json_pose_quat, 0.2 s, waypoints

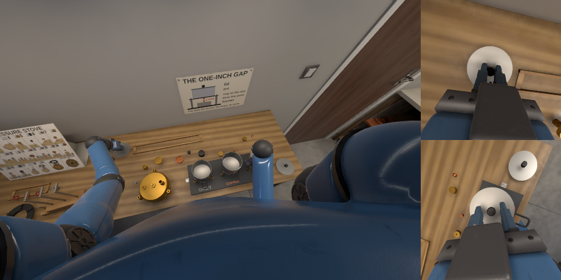R 329 -348 169, 21 -39 -90, -87 -49 1, 40. L 619 478 31, 34 0 -94, -1 -100 0, 18. Base. Camera 95 -14 859, 48 -11 -87, -22 -98 0
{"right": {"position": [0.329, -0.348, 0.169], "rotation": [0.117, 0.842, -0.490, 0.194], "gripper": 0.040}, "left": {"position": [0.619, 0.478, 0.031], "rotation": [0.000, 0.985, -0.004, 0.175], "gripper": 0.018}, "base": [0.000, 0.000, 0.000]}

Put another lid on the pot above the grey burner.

{"right": {"position": [0.329, -0.348, 0.178], "rotation": [0.113, 0.841, -0.491, 0.196]}, "left": {"position": [0.618, 0.477, 0.041], "rotation": [0.005, 0.985, -0.009, 0.174], "gripper": 0.000}}
